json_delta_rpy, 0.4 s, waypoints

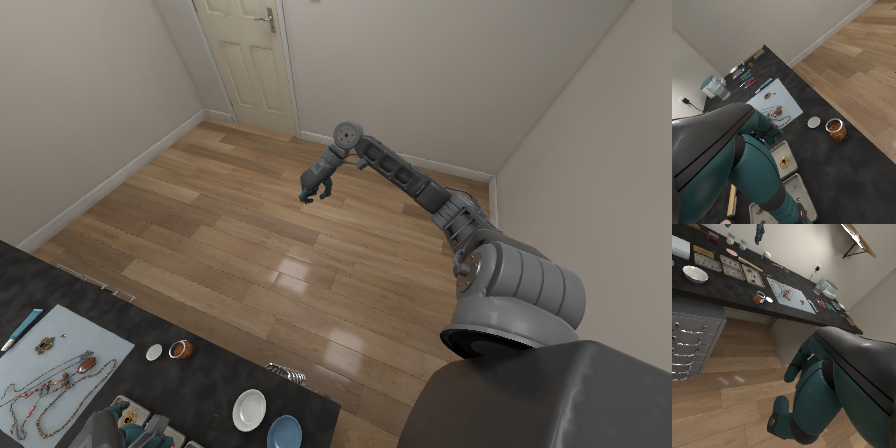R 464 -449 233, 5 5 -100, 56 83 7, 10, tips 18 29 107, 18 65 108, 7 43 74, -10 40 66. L 478 162 218, 1 1 -100, -100 -7 -1, 96, tips 15 12 123, 21 -106 124, 4 -106 125, -13 -107 122. Base. Head -63 55. Camera 193 -64 773, 26 -51 -82, -89 -46 0

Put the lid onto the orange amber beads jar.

{"right": {"position": {"x": 1.1, "y": 0.2, "z": 0.4}, "rotation": {"roll": 0.1, "pitch": 0.1, "yaw": 0.3}, "grip": 0.12, "thumb": {"thumb_x": -0.8, "thumb_y": -1.0, "thumb_z": 0.3}, "index": {"index_x": -0.8, "index_y": 0.5, "index_z": 0.1}, "middle": {"middle_x": 0.0, "middle_y": 0.0, "middle_z": 0.1}, "ring": {"ring_x": 0.0, "ring_y": 0.0, "ring_z": 0.1}}, "left": {"position": {"x": 1.8, "y": 0.4, "z": 0.8}, "rotation": {"roll": -0.1, "pitch": -0.1, "yaw": 0.0}}, "base": {"forward": -0.2, "left": -0.3, "turn_left": -4.2}}
